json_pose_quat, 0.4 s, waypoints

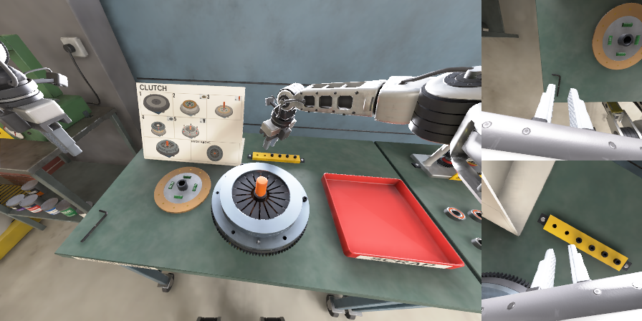R 598 -108 99, 21 15 -97, 58 -81 0, 22. L 419 419 232, -1 0 -100, -34 -94 1, 22. Base. Head 0 45. Camera 122 0 490, 71 0 -71, 0 -100 0
{"right": {"position": [0.598, -0.108, 0.099], "rotation": [0.039, -0.945, -0.302, -0.122], "gripper": 0.022}, "left": {"position": [0.419, 0.419, 0.232], "rotation": [0.003, 0.985, -0.172, -0.002], "gripper": 0.022}, "base": [0.000, 0.000, 0.000], "head": [0.001, 0.786]}

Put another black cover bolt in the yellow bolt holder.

{"right": {"position": [0.500, -0.016, 0.149], "rotation": [0.026, -0.976, -0.164, -0.143]}, "left": {"position": [0.419, 0.420, 0.232]}}
